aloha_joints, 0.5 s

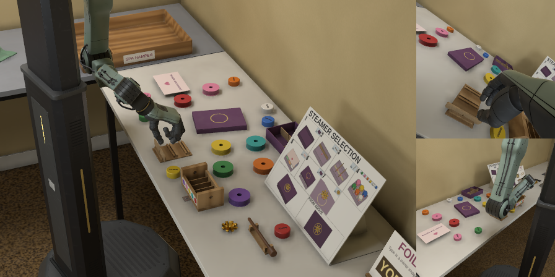R joints 101 -26 129 39 -98 -76, 171 -206 85, 3 2 -100, 95 -30 2, 20, tips 20 37 149, 31 76 150, 8 76 150, -13 48 80. Torso joints 736. Base. Camera -875 -1869 1390, 49 67 -55, 80 -59 0
[1.769, -0.452, 2.259, 0.673, -1.714, -1.318, 0.17, 0.020, 0.037, 0.149, 0.031, 0.076, 0.150, 0.008, 0.076, 0.150, -0.013, 0.048, 0.080, 0.736, 0.000, 0.000, 0.000]

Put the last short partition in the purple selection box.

[1.820, -0.463, 2.270, 0.659, -1.756, -1.421, 0.17, 0.020, 0.036, 0.149, 0.031, 0.076, 0.150, 0.008, 0.076, 0.150, -0.013, 0.049, 0.079, 0.736, 0.000, 0.000, 0.000]
